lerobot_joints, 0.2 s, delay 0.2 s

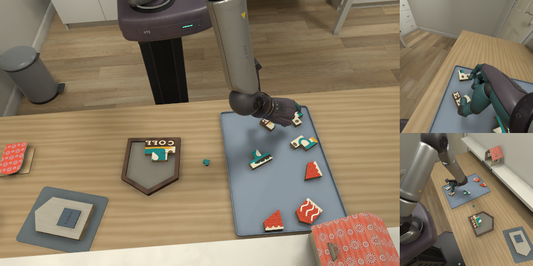R joints -22 61 2 98 -105 -45 70, 384 313 76, -43 12 -89, 25 97 1, 32, tips 15 15 108, 16 79 108, 6 44 74, -10 40 66, -21 39 59. Torso joints 814. Base. Camera 856 9 750, -55 7 -83, 19 98 -4
{"j1.pos": -22.5, "j2.pos": 60.7, "j3.pos": 1.5, "j4.pos": 98.0, "j5.pos": -104.8, "j6.pos": -45.0, "j7.pos": 69.8, "grip.pos": 33, "thumb_x.pos": 15.3, "thumb_y.pos": 14.7, "thumb_z.pos": 107.7, "index_x.pos": 15.6, "index_y.pos": 79.4, "index_z.pos": 108.1, "middle_x.pos": 6.2, "middle_y.pos": 43.7, "middle_z.pos": 74.2, "ring_x.pos": -9.8, "ring_y.pos": 39.8, "ring_z.pos": 66.3, "little_x.pos": -21.3, "little_y.pos": 38.6, "little_z.pos": 59.3, "t1.pos": 813.6, "forward.pos": 0.0, "left.pos": 0.0, "turn_left.pos": 0.0}

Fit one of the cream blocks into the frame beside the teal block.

{"j1.pos": -36.3, "j2.pos": 66.4, "j3.pos": 0.0, "j4.pos": 83.1, "j5.pos": -119.3, "j6.pos": -46.4, "j7.pos": 66.9, "grip.pos": 33, "thumb_x.pos": 14.9, "thumb_y.pos": 14.6, "thumb_z.pos": 107.9, "index_x.pos": 15.5, "index_y.pos": 79.4, "index_z.pos": 108.1, "middle_x.pos": 6.2, "middle_y.pos": 43.7, "middle_z.pos": 74.3, "ring_x.pos": -9.9, "ring_y.pos": 39.9, "ring_z.pos": 66.4, "little_x.pos": -20.7, "little_y.pos": 38.8, "little_z.pos": 58.7, "t1.pos": 813.5, "forward.pos": -0.2, "left.pos": 0.1, "turn_left.pos": 0.0}
